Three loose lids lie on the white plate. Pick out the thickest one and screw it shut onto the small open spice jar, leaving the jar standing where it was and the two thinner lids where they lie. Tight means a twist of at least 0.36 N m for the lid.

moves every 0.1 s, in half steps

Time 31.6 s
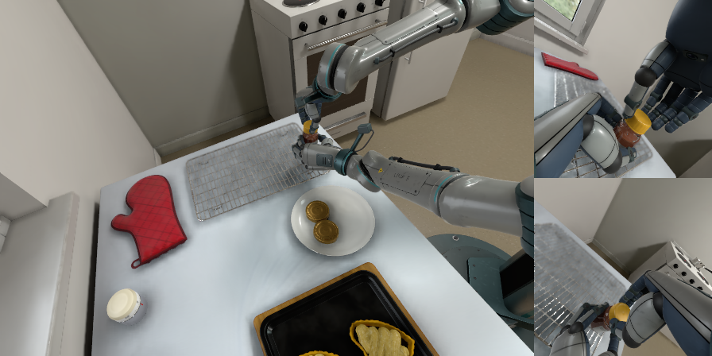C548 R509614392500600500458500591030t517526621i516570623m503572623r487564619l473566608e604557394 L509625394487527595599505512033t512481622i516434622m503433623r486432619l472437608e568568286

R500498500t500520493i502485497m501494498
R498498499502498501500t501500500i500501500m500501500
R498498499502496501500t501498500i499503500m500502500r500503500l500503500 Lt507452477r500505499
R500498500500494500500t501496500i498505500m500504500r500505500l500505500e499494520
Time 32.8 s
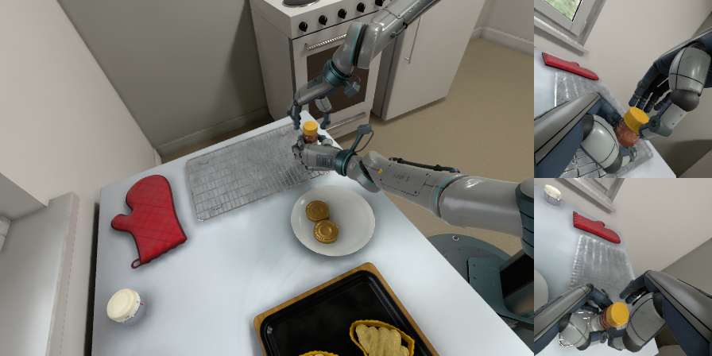C548 R510613391500600501401500514053t515513622i521581623m504581623r487581619l473582606e610545427 L509625393487527595599505512033t512481622i516434622m503433623r485432619l472438608e568568286

R502500501500416500500
R502500501498432499500
R501502503498450499500
R501502503499474502500
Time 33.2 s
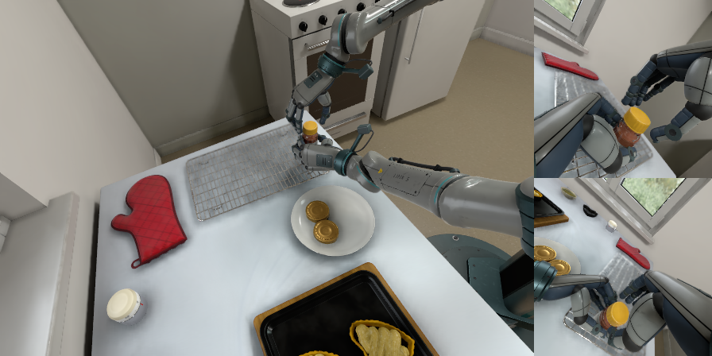C548 R510613392500600501407500464052t515514622i521581623m504581623r487581619l473582606e612554435 L509625393487527595599505512033t512481622i516434622m503433623r485432619l472438608e568568286

R500500500
hold
hold
R502502496499502497500t500504500i500496500m500495500r500495500l500495501 Lt508452477m501516493
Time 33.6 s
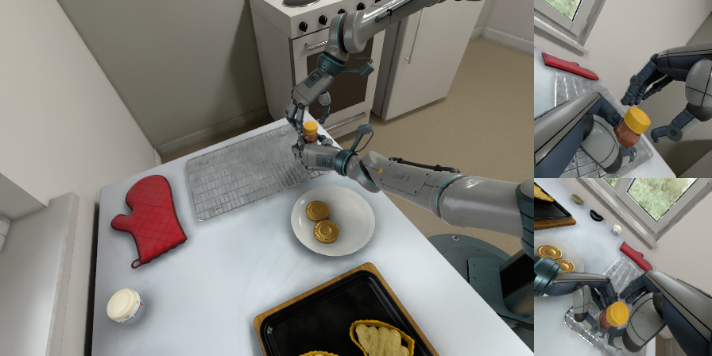C548 R510614391499600500408499461052t515514622i521581623m504581623r487581619l473582606e612555436 L509625393487527595599505512033t512481622i516434622m503433623r485432619l472438608e568568286

R503504495499504497500
R503502495499504497500t500504500i500496500m500495500r500495500
R502500496500506500500i500495500m500495500r500495500l500496501e497506501 Lt505452477i504529490m502514494
R500500500500508500500i500495500m500495500r500495500l500495501
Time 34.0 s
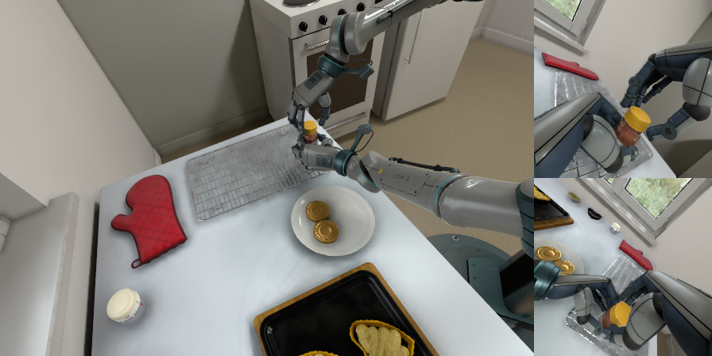C548 R511614391500600500407500464042t515518622i521575623m504575623r487575619l473576607e612555435 L509625393487527595599505512033t515481622i518434623m502433623r486433619l472438608e568568286

R499500502500514500500t500502500i500494500m500495500r500495500
R498500499500532500500t500504500i500494500m500501500r500495500l500495500 Li501526491m502515494
R498500499500548500500t500504500i500494500m500501500r500495500
R498500499500546500500t500505500i500494500m500502500r500495500l500497500 Li498523492
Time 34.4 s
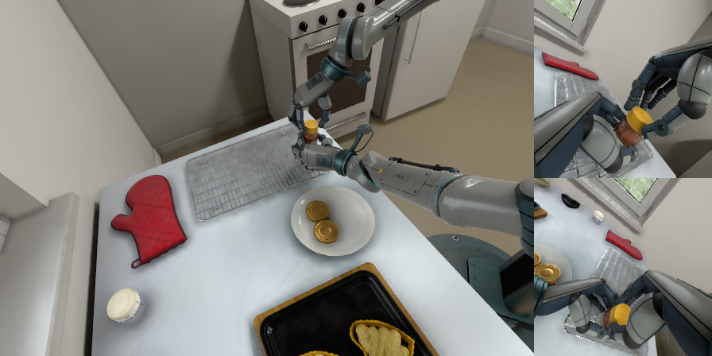C548 R510614391501600500401501489036t515520622i521568623m504574623r487568619l473571608e611550433 L509625393487527595599505512033t514482622i526435623m503433623r486431620l472438608e568568286

R497498501500536500500t501500500i500494500r500495500l500495500 Li495518494m501516493r500506499
R499500502500532500500t501509498i500495499m500497499l500496500
R500500500500530500500t503525492i499484496m500492498 Lt506452477i499524492
R500500500502530501500t504533487i499480494m500489497
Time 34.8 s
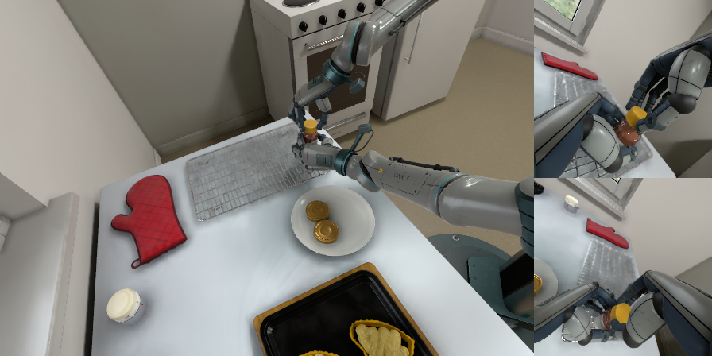C548 R510614390501600499401501513029t515525621i521567623m504573623r487565619l472566608e610545428 L509625394487527595599505512033t514481622i523434623m503433623r486432620l472438608e568568286

R500500500502530501500t502526491i499482495m500491498
R500500500500530500500t503528488i499480494m501490497r501494498e493494474 Li497522493r501506498
R499500502501530498500t502528489
R499500502501530498500
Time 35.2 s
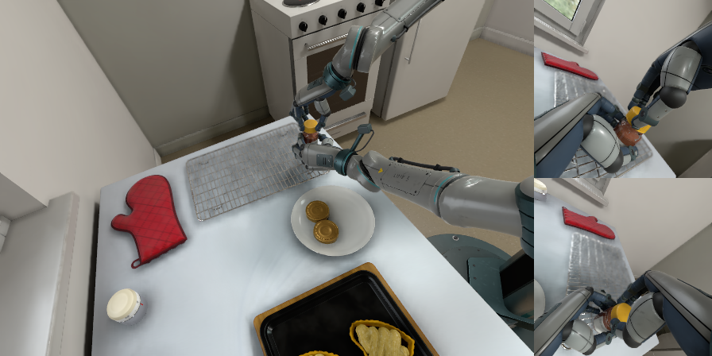C548 R510614391501600500406501535028t516526621i521567623m504572623r488564619l473566608e609544422 L509625394487527595599505512033t515481622i523434623m503433623r486432619l472438608e568568286

R500498500500530500500t503532486i499478493m500489497
R500498500500530500500t504536482i499475492m500488496 Li498523492r501505499
R501500498500530500500t504540479i499473490m500486495r500494498e492506471
R500500500501532498500t505539479
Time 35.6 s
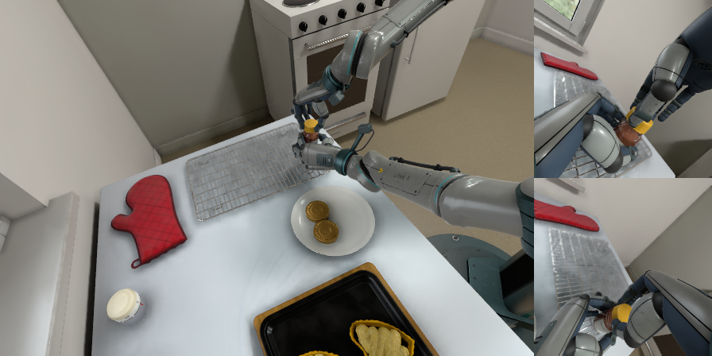C548 R510614390500600500416500554028t512526621i516566622m503572622r487565619l473566608e608543416 L510625394488527595599506511033t514481622i523435623m503433623r487431619l472437608e568568286

R502500501501530498500 Li498523493l503501499
R502498501501524498500t510540479m502487496r502492498
R502498501500516500500
R502498501501512498500t512541478i503477492r502491497
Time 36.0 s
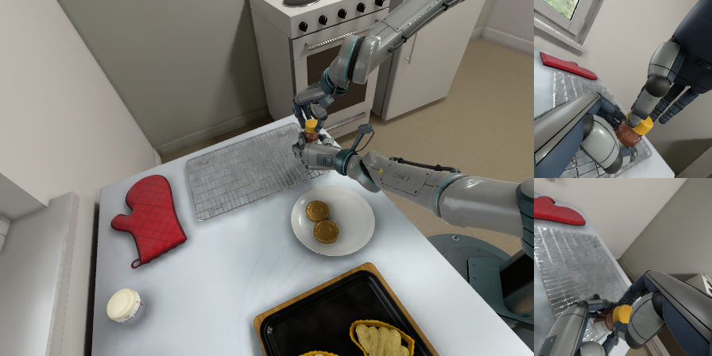C548 R509614390500600500425500566028t509525621i518564622m504572622r487567620l473566608e606545411 L510625394488528595599506511033t513482622i524435623m503433623r487431619l474437607e568568286

R501498503501512498500 Lt508451477i497522493r500506498l499500500
R502500501501512498500
R503500499500512500500
R502498501500512500500t513540479m499485495
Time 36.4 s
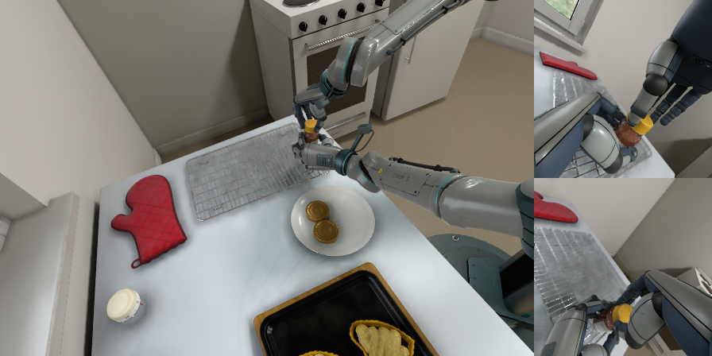C548 R509614390500600500430500572027t509526621i521564622m505573623r487568620l473566608e606546408 L510625394488528595599506511033t513481622i524435623m503433623r486431619l473437607e568568286

R502498501499512497500
R502500501499512497500
R502500501500512500500t515540479i499479493
R500500500500498500500 L500500500500500500500
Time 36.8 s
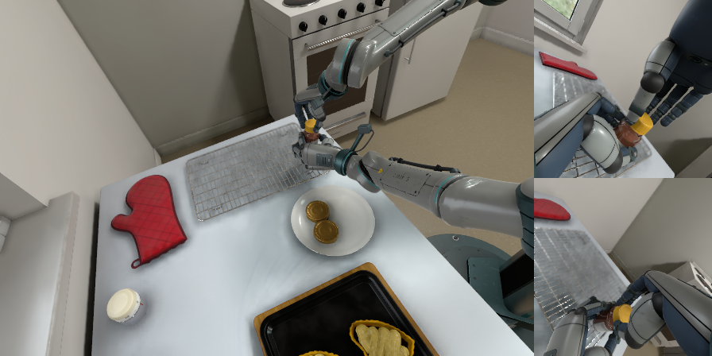C548 R509614391500600500435500576026t510526621i521562622m505573623r487568620l473566608e605547406 L510625394489528595599506510033t513481622i524435623m503433623r486431619l473437607e568568286

Lt509451477r500505499l499501500
Rt514540478 Li496523492m501517493
hold
hold
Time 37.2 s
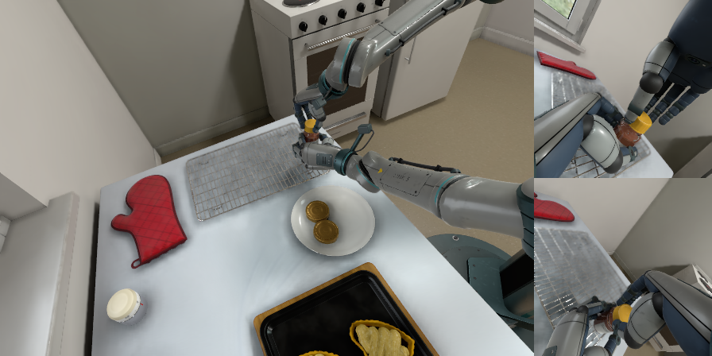C548 R509614391500600500432500573026t512527621i521563622m504573623r487567620l473566608e605547406 L510625394490528596599506509033t514481622i519434623m502433623r486431619l472437607e568568286

Rt512534484i500483494m500488496r501492498 Li500525491r501505499
R502496501t505514496i500493498m500495499r500497499
Rt500499500i500501500m500501500r500501500l500501500
R502496501t500497500i499503500m500503500r500503500l500503500
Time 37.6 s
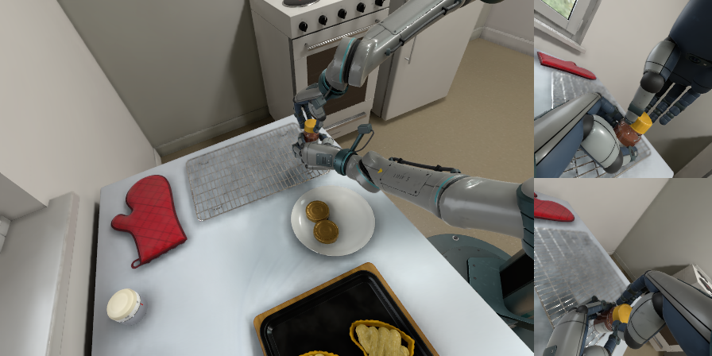C548 R509614391500600500432500574030t511525621i522564622m505574623r487569620l472567608e605547406 L510625394489528596599506509033t514481622i521434623m502433623r486432619l472438607e568568286

R502496501t500496500i499505500m500505500r500504500l500506500
Rt502484500i499518501m500515500r500515499l500514499
R500496500t502482501i499526500m499519500r500517500l500516498
Rt503486500i499526498m499512500l500515497
